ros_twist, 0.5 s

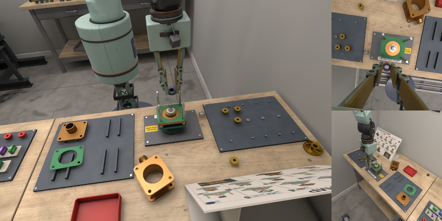R 292 -550 144, 1 -1 -100, -100 1 -1, 26. Camera 234 -1087 563, 4 70 -71, 99 -12 -7

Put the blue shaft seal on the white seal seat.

twist: {linear: {x: -0.020, y: -0.088, z: 0.094}, angular: {x: 0.00, y: 0.00, z: 0.00}}
gripper: {position: 0.017}
